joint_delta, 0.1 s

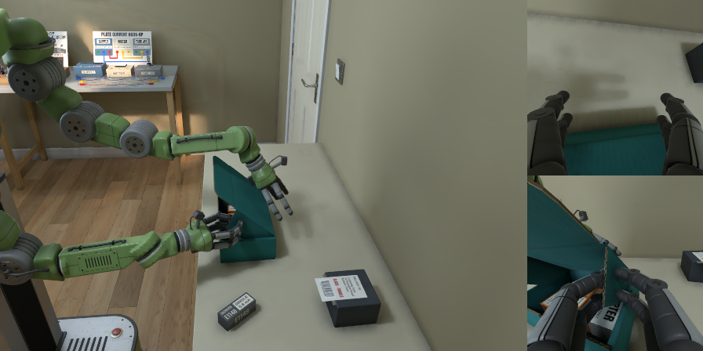R joints -2 -14 21 89 72 -30 40, 631 -82 925, 90 42 -9, 41 -90 -12, 0, tips 19 -10 147, 18 7 146, -18 7 146, -18 -9 147. L joints -10 39 23 38 27 -78 120, 783 54 904, 52 -17 -84, -8 -99 15, 126, tips 18 73 147, 18 -73 146, -18 -73 146, -18 73 146. Torso joints 693. Base. Camera 599 -956 1604, 10 86 -50, 99 -11 2

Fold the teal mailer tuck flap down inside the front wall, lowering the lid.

R501502497499507497496501t500506497i500496499m500494498r500507497 L498480492507490527490500t500500500i500501500m500500500r500499500 B500500500
